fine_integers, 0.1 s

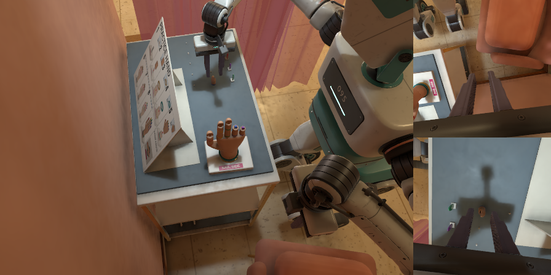R 432 -308 851, 0 1 -100, 100 -4 0, 35. L 370 282 1020, -1 1 -100, 6 100 0, 25. Base. Camera 594 403 1742, -8 -45 -89, -98 20 -1
43151,-30786,85097,-22587,-21740,-21,3454,36963,28243,101986,-985,-31315,-79,2539,0,0,0

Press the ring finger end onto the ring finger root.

43195,-31545,84231,-22624,-21754,17,3454,36974,28255,101979,-985,-31314,-94,2539,0,2,5
